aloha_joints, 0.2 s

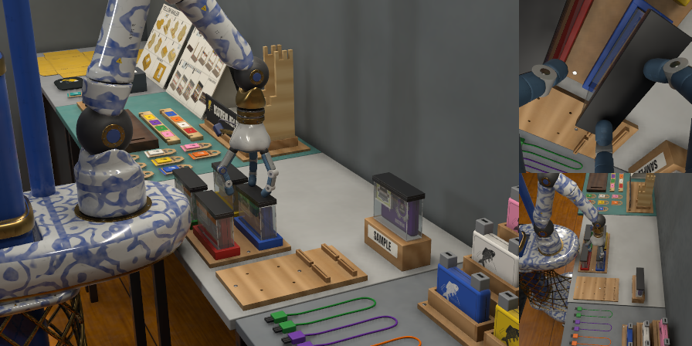R joints -6 12 -9 134 1 39 -3, 358 -17 133, -7 -2 -100, 100 0 -7, 73, tips 0 -45 147, 39 22 146, -38 20 145. Torso joints 548. Base. Camera -230 -1540 780, 35 87 -35, 92 -39 -4
[-0.113, 0.211, -0.160, 2.336, 0.013, 0.672, -0.052, 0.51, 0.000, -0.045, 0.147, 0.039, 0.022, 0.146, -0.038, 0.020, 0.145, 0.548, 0.000, 0.000, 0.000]

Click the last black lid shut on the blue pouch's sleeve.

[-0.092, 0.214, -0.154, 2.321, 0.041, 0.710, -0.092, 0.53, 0.000, -0.045, 0.146, 0.039, 0.023, 0.147, -0.039, 0.027, 0.149, 0.548, 0.000, 0.000, 0.000]
